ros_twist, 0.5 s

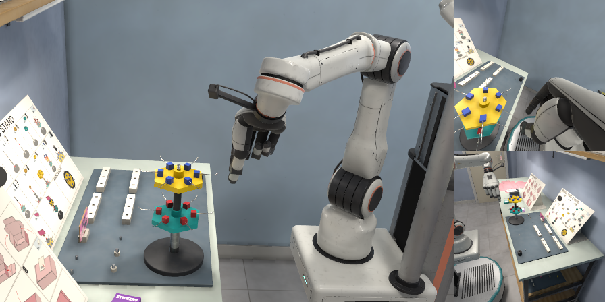R 409 138 250, 17 -3 -99, -11 -99 1, 9, tips 21 45 176, 22 89 178, 9 62 106, -14 57 94, -30 55 84. Base. Camera 543 1111 721, -11 -91 -40, -99 8 9

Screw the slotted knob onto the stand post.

twist: {linear: {x: -0.021, y: -0.020, z: 0.000}, angular: {x: -0.01, y: 0.00, z: 0.00}}
gripper: {position: 0.009}
thumb: {thumb_x: 0.000, thumb_y: 0.000, thumb_z: 0.000}
index: {index_x: 0.000, index_y: 0.000, index_z: 0.000}
middle: {middle_x: 0.000, middle_y: 0.000, middle_z: 0.000}
ring: {ring_x: 0.000, ring_y: 0.000, ring_z: 0.000}
little: {little_x: 0.000, little_y: 0.000, little_z: 0.000}
cmd_vel: {linear: {x: 0.000, y: 0.000}, angular: {z: 0.000}}
